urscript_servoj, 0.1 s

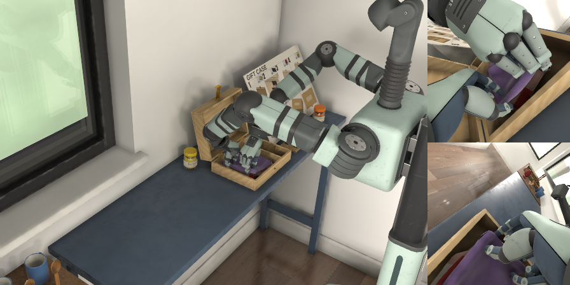R joints 108 7 45 91 7 -18 -85, 458 69 49, 0 2 -100, -2 100 2, 11, tips 13 23 104, 13 56 105, 6 37 61, -8 34 55. L joints 110 11 19 77 -19 -35 -81, 538 73 39, -1 -1 -100, -2 100 -1, 11, tips 12 -23 104, 13 -56 105, 6 -36 62, -9 -34 55. Torso joints 711. Base. Camera -331 1379 1119, 50 -68 -54, -80 -60 2
servoj([1.8805, 0.1266, 0.7853, 1.5913, 0.1185, -0.3085, -1.4891]) # right
rq_move(219) # right
set_thumb([0.013, 0.023, 0.104]) # right
set_index([0.013, 0.056, 0.105]) # right
set_middle([0.006, 0.037, 0.061]) # right
set_ring([-0.008, 0.034, 0.055]) # right
servoj([1.9143, 0.1993, 0.3310, 1.3359, -0.3387, -0.6125, -1.4205]) # left
rq_move(221) # left
set_thumb([0.012, -0.023, 0.104]) # left
set_index([0.013, -0.056, 0.105]) # left
set_middle([0.006, -0.036, 0.062]) # left
set_ring([-0.009, -0.034, 0.055]) # left
set_torso([0.711])
set_base([0.000, 0.000, 0.0000])

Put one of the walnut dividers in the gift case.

servoj([1.8876, 0.1294, 0.7867, 1.5975, 0.1198, -0.3095, -1.4860]) # right
rq_move(218) # right
set_thumb([0.013, 0.022, 0.104]) # right
set_index([0.013, 0.056, 0.106]) # right
set_ring([-0.008, 0.033, 0.055]) # right
servoj([1.9209, 0.1998, 0.3313, 1.3395, -0.3382, -0.6145, -1.4182]) # left
set_index([0.012, -0.056, 0.105]) # left
set_base([0.000, 0.000, -0.0001])
